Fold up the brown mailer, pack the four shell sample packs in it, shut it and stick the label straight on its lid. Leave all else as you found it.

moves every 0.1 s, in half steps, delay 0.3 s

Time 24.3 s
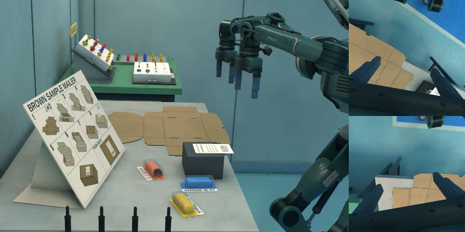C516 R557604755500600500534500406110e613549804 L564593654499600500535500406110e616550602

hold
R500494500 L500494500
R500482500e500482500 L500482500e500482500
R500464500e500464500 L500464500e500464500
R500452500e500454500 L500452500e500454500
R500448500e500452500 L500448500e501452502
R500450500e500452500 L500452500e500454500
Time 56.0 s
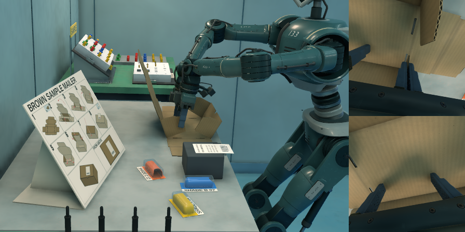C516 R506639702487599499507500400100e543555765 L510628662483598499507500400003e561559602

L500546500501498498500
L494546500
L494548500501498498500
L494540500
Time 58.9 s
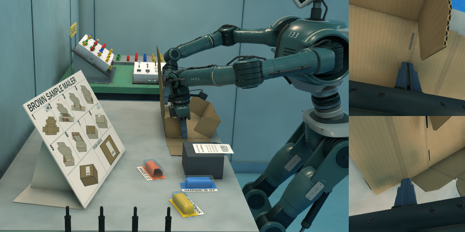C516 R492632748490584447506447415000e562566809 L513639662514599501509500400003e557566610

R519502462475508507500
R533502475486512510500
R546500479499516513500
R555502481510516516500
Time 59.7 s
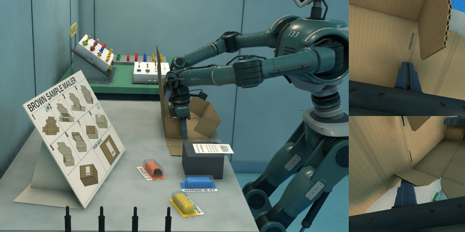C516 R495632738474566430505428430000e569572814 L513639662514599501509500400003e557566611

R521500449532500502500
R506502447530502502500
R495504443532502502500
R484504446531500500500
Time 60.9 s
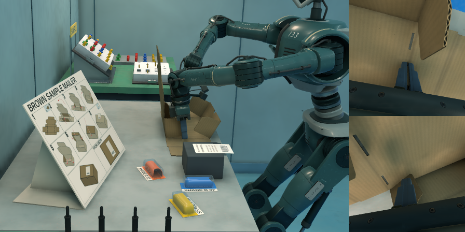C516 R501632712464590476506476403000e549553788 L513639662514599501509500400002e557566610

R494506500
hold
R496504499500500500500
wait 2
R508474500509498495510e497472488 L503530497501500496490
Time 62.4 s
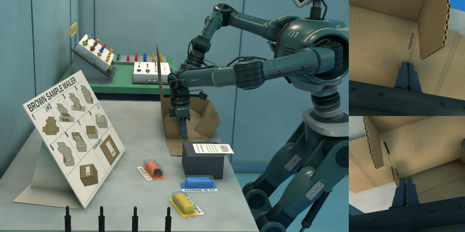C516 R511613720466593483507485401004e555540796 L513639662514599506508505400002e558567608

R547516576482496509500 L502512499510500499500
R545520577482494509500
R543524577480496511500
R538528571483498513500
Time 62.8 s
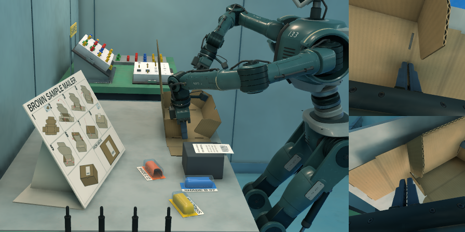C516 R521610736457586473510474404004e573543818 L513638662513598517508516402002e560568604

R528538559491502513500
R518550543497508513500
R504560524504512515500
R496564509509514516500
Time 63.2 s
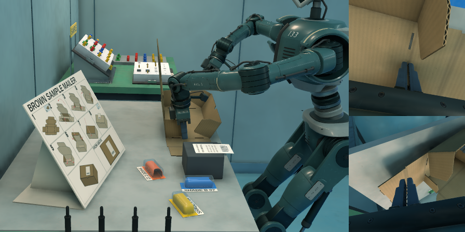C516 R530615753451577460516463409004e601555833 L513638662513597518508517402002e561569604

R485556500510514514500e454516490 Le501506502
R472546497509514512500
R462532496506510509500
R453516496505506505500
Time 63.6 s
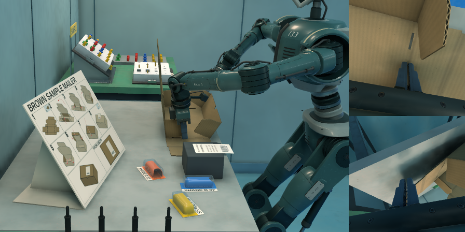C516 R532627759440572466513466407004e606559834 L513638662513597518508517402002e561569604

R462506498502504501500
hold
hold
R500500500
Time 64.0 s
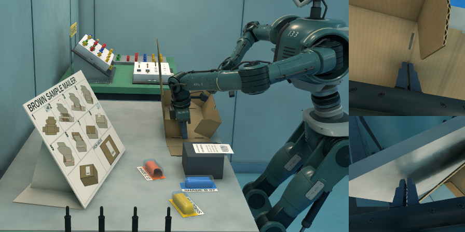C516 R525634758433569474508472404004e595563831 L513638662513597518508517402002e561569604

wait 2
R502500499
hold
R500500500
hold
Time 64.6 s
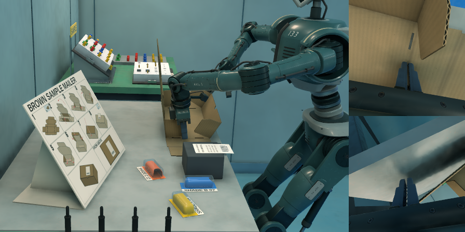C516 R523635758432569475507472404004e593563830 L513638662513597518508517402002e561569604

hold
R500486475492500500500 L502514499495498497500
R500470452483500498500 L502518499489498497500
R498460447483500498500 L502522499484500496500
R497454451487500499500 L504524499484500496500
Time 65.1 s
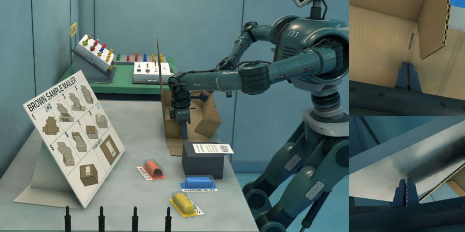C516 R523634758432569474507472404004e594563830 L513638662513598518508517402002e561569604

R498452453489500499500 L503528497484502496500
R498452455493500498500 L503530497484502496500
R497454457497498495500e467480486 L503530497486502495500
R495454460500496492500e464470483 Le492506517
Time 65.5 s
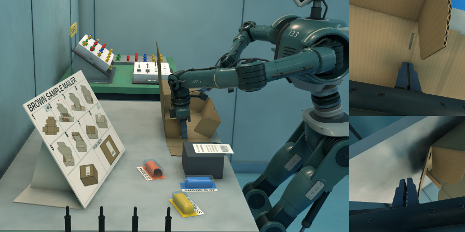C516 R523625747433566467507461408004e590562829 L513639662513599509509507401002e559567607

R494452460504494491500 L503530497
R494456460505494488507 L503530497499500496500
R489470459508494485500
R482484457514494482513
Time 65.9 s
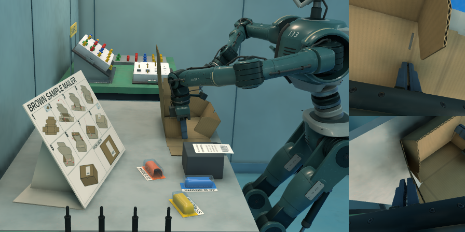C516 R523614738436568464507458409004e584558826 L513639662514599502509501400002e557566610

R479500460520492480500
R481512466520492482518
R481520476519494485500
R479524483517496485519
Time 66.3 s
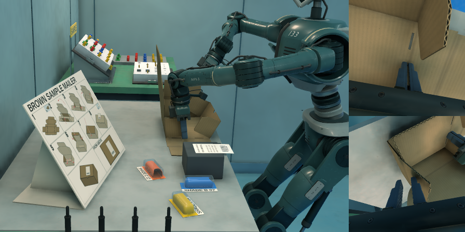C516 R521608729447578467507465406023e573551819 L513639662514599502509501400002e557566610

R474526497518498481500
R472522503520498474515
R472520510519500472500e472484458
R475516509518504474509
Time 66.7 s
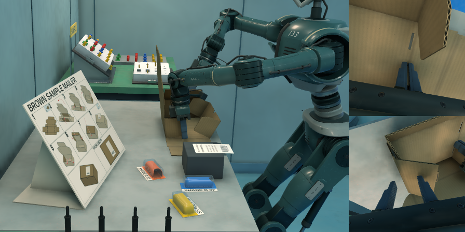C516 R518612724458588476508477403050e562547808 L513639662514599501509500400002e557566611

R492516508511518480500
R505514503505532486507
R513516501503538489500
R514514498501540489507
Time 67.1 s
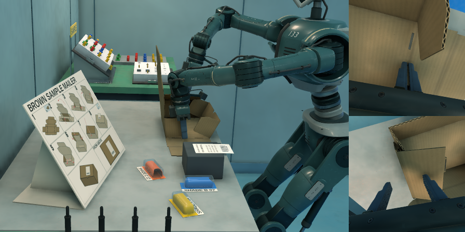C516 R514614725476596488503489401068e556544800 L513639662514599501509500400002e557566611

R514514498501540489500e492496486
R515514496502538491508
R518514497500540492500
R519514495498540494508
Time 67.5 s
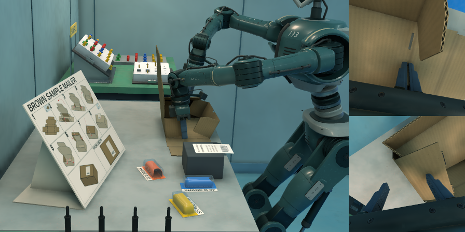C516 R518615726482598495475490404082e555544796 L513639662514599501509500400002e557566611

R521514494498540494500
R523514492497538495508
R525514493495538495500
R525514491495538495507e499498496
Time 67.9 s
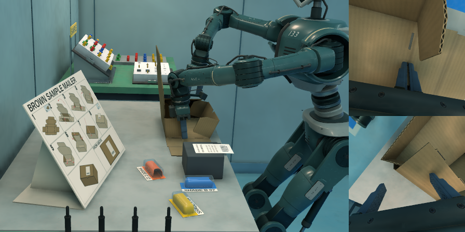C516 R522616725485599499448491415096e554543794 L513639662514599501509500400002e557566611

R527514493497536495500
R524516489495536497500
R520518489494536502500
R515520486493536504500
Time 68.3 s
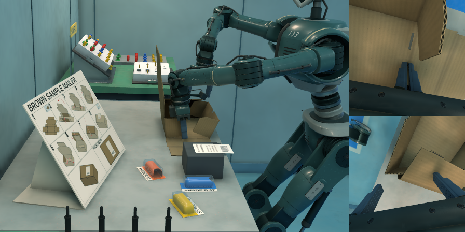C516 R527617724486599499425489434110e554543794 L513639662514599501509500400002e557566611

R510520483493534506500
R508520483493534506500
R507518486495526503500
R503516489496520501500
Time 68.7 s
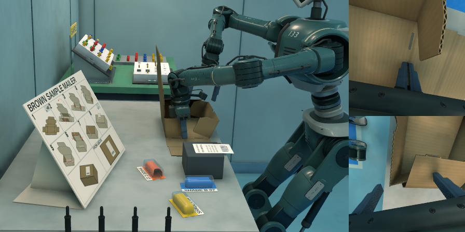C516 R530618721481598497411481458110e553543794 L513639662514599501509500400002e557566611

R505516486496516501500e492528494
R505516486496514501492e494590508
R494514487496514501500e500626508
R487514489496516499500e506620498
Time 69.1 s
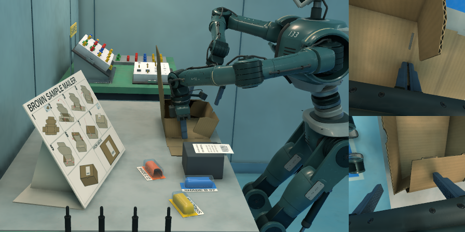C516 R531619718474597497406474477110e552545791 L513639662514599501509500400002e557566611

R486514493498512499500e506574498
Re503532497
hold
hold
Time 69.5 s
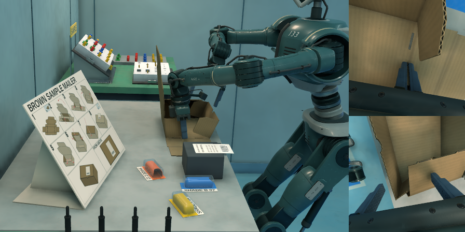C516 R531620716471596497405471490102e552565792 L513639662514599501509500400002e557566611

R477512498500502494486
R460510496500504492475
R460516498502504483500
R469524500502502477485
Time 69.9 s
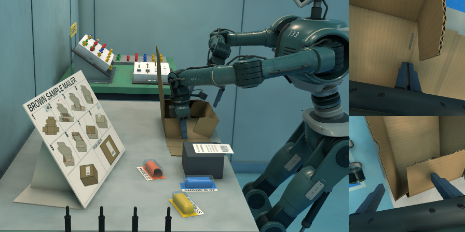C516 R530620716471596497405471491102e552568792 L513639662514599501509500400002e557566611

R479532506503502472500
R489538511503500474513
R498532515504494482500
R504522515502486493526
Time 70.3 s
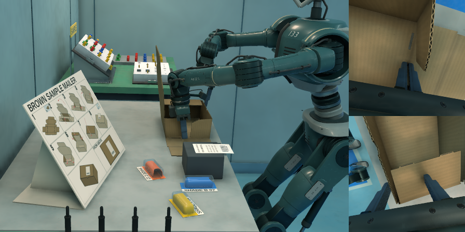C516 R524622715483599498402483492073e551569789 L513639662514599501509500400002e557566611

R508512514501482498500
R509510516501482498515
R505510517504478499500
R501510518504474501500
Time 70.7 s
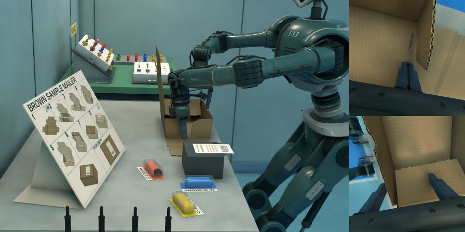C516 R525626717493600499401493484096e551571789 L513639662514599501509500400002e557566611

R499510521502470501500
R496510522503466503503
R494510522505466503500e507488517
R491510519505466505494
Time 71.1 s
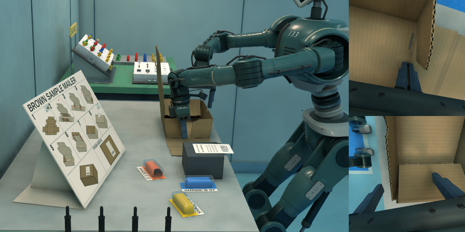C516 R526626720492600499406493467107e552571792 L513639662514599501509500400002e557566611

R486508516506466507500
R483508513506468507492
R480506510506468507500
R480506510508468508494
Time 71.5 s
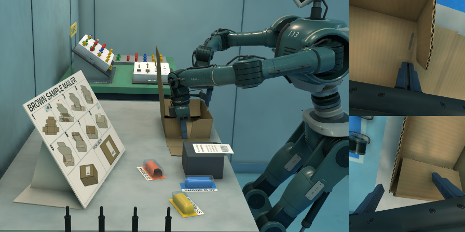C516 R524627724488599499419490443104e554569795 L513639662514599501509500400002e557566611

R480506510507468511500
R480508510506468509493
R479506508506466509500
R479506508506466509491
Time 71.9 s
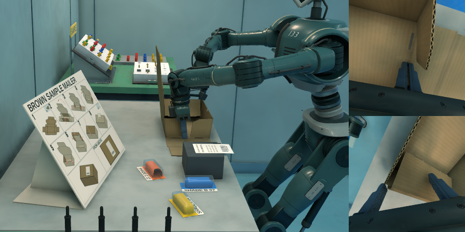C516 R521627725482598499437488424092e554568797 L513639662514599501509500400002e557566611

R479508499508468508500
R480510495511470510490
R480510489511470510500e490490486
R482510488511470510491
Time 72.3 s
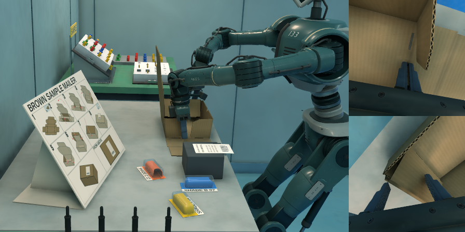C516 R517628726476597497460487409076e555567798 L513639662514599501509500400002e557566611

R482508488511468510500
R482510488511468510490
R482510486511468510500
R480510489510472508487
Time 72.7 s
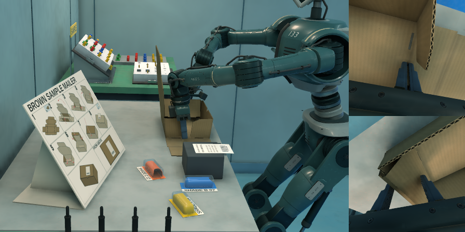C516 R514629724469595498483492402059e554566796 L513639662514599501509500400002e557566611

R482518494507482504500
R484524502502492501483
R488520507
R489510507500500500490
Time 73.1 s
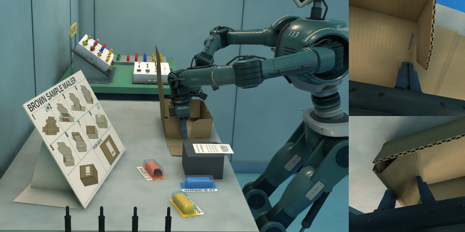C516 R511630722463593498505500400037e552566794 L513639662514599501509500400002e557566611

R488504507500500500490
R488498507500500500490
R489496505501502502492
R493494504501502502493
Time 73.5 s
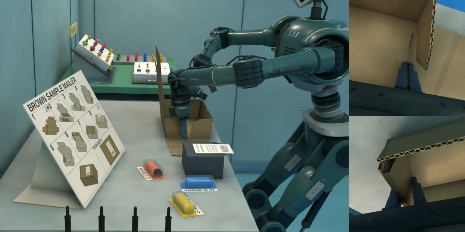C516 R509632724463593498508500400018e553567794 L513639662514599501510500400002e557566611

R492496502501502502493
R494498502501502502494
R494500500501502502494
R494500500502502501495
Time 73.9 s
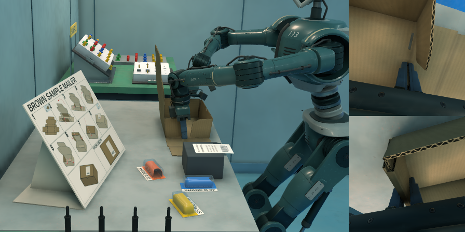C516 R508632724463593496508499400012e553566796 L513639662513599503510501401002e557566610

R494498500501502502495
R494498500500502500495
hold
hold
